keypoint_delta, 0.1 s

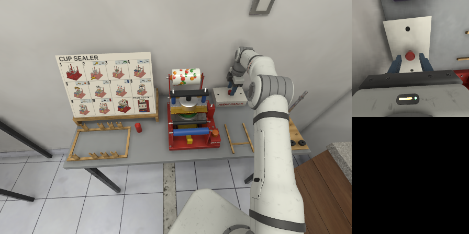R 318 654 679, 0 100 1, 5 1 -100, 48. Base. Head 36 53. Camera 736, 0 80 60, 100 0 0

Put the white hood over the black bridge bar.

R500517501500499500500500500 B500500500
